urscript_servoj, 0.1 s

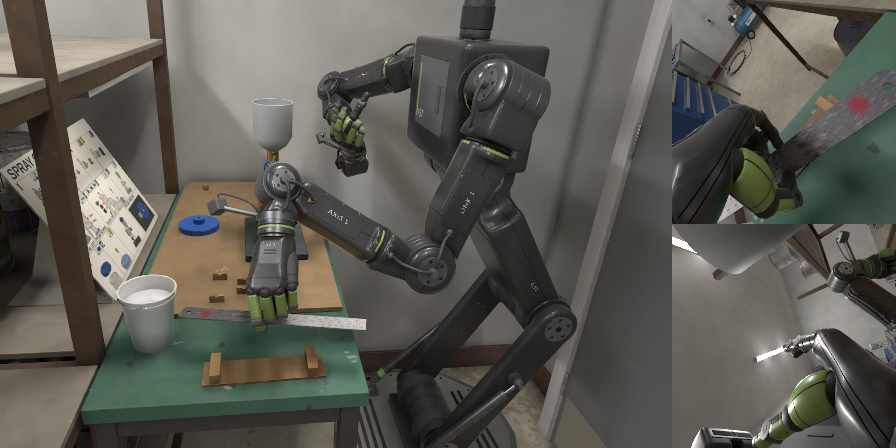R joints 64 54 -124 130 54 71 131, 246 -74 346, -21 31 93, 63 77 -12, 96, tips 15 -12 123, 23 105 124, 6 107 125, -10 40 66, -21 39 59. L joints 21 8 -5 102 -30 -116 61, 452 330 68, -10 1 -100, -25 -97 2, 16, tips 18 -24 107, 17 -67 108, 6 -44 69, -10 -42 61, -21 -40 55. Torso joints 455. Base. Camera 477 998 534, -17 -90 -40, -98 17 4
servoj([1.1134, 0.9361, -2.1577, 2.2776, 0.9472, 1.2316, 2.2884]) # right
rq_move(0) # right
set_thumb([0.015, -0.012, 0.123]) # right
set_index([0.023, 0.105, 0.124]) # right
set_middle([0.006, 0.107, 0.125]) # right
set_ring([-0.010, 0.040, 0.066]) # right
set_little([-0.021, 0.039, 0.059]) # right
servoj([0.3687, 0.1390, -0.0883, 1.7790, -0.5281, -2.0193, 1.0611]) # left
rq_move(212) # left
set_thumb([0.018, -0.024, 0.107]) # left
set_index([0.017, -0.067, 0.108]) # left
set_middle([0.006, -0.044, 0.069]) # left
set_ring([-0.010, -0.042, 0.061]) # left
set_little([-0.021, -0.040, 0.055]) # left
set_torso([0.455])
set_base([0.000, 0.000, 0.0000])

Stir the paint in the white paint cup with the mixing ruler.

servoj([1.1122, 0.9342, -2.1576, 2.2759, 0.9475, 1.2318, 2.2873]) # right
set_index([0.024, 0.105, 0.124]) # right
set_middle([0.005, 0.107, 0.125]) # right
set_little([-0.022, 0.039, 0.059]) # right
servoj([0.3404, 0.0641, 0.0254, 1.9271, -0.5642, -1.9784, 0.9160]) # left
rq_move(222) # left
set_thumb([0.017, -0.026, 0.105]) # left
set_index([0.018, -0.064, 0.107]) # left
set_ring([-0.010, -0.041, 0.060]) # left
set_base([0.000, 0.000, 0.0004])
